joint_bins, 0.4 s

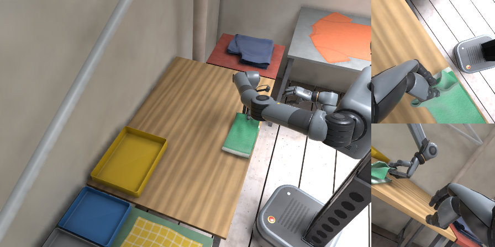R joints -45 21 -13 121 -32 6 42, 401 -242 78, 63 14 -77, 75 17 64, 23, tips 17 27 124, 25 67 124, 6 67 125, -14 67 121. L joints 74 16 -84 50 -95 84 161, 498 5 68, -32 69 -65, -20 62 76, 1, tips 17 -33 125, 24 -51 125, 6 -50 124, -13 -48 121. Torso joints 711. Base. Camera 74 1040 1234, 42 -50 -75, -77 -64 0

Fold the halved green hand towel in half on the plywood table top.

139 135 120 126 128 123 130 62 128 128 128 128 128 128 128 128 128 128 128 128 125 144 128 142 130 128 134 0 128 128 128 128 128 128 128 128 128 128 128 128 128 128 128 121
